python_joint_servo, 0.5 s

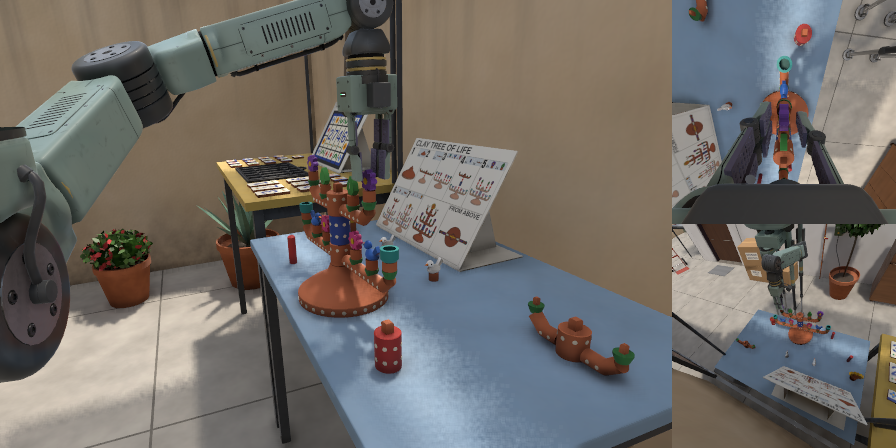R joints -78 112 79 78 71 105 -100, 674 328 287, 0 1 -100, -99 -11 0, 31. Torso joints 616. Base. Camera 386 -325 408, 31 91 -29, 94 -34 -5
arm.servo_j([-1.368, 1.950, 1.381, 1.360, 1.236, 1.825, -1.747])
arm.gripper.move(0.031)
torso.move(0.616)
base.move(0.000, 0.000, 0.000)

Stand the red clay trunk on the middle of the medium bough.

arm.servo_j([-1.429, 1.971, 1.306, 1.499, 1.078, 1.797, -2.074])
arm.gripper.move(0.058)
